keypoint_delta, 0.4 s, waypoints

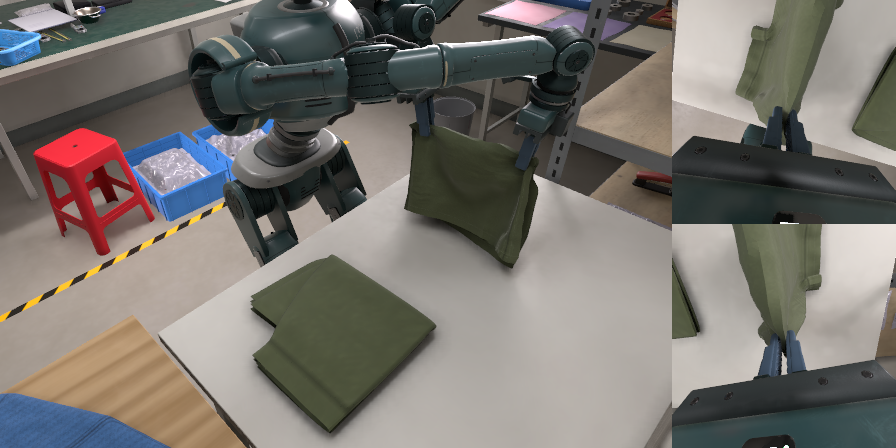R 324 510 789, -10 99 8, 64 0 77, 8. L 165 511 923, 17 98 -13, -64 1 -77, 7. Base. Camera 1525, -3 63 77, 100 4 0

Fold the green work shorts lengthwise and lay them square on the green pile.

R500462500503500503497500496 L500462500503500504497500497
